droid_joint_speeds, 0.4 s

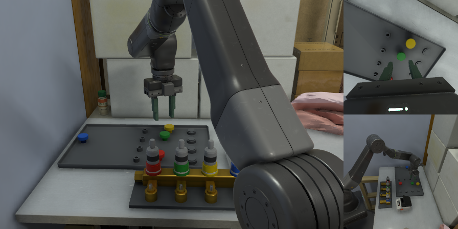R joints -4 52 64 0 64 -2, 674 -19 845, 0 0 -100, 10 -100 0, 44. Torso joints 390. Base. Camera -186 249 1228, 87 -30 -39, -33 -94 -1

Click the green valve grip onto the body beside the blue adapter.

[0.00, 0.05, -0.02, 0.00, -0.01, 0.05, 0.60, 0.000, 0.000, 0.000, 0.000]
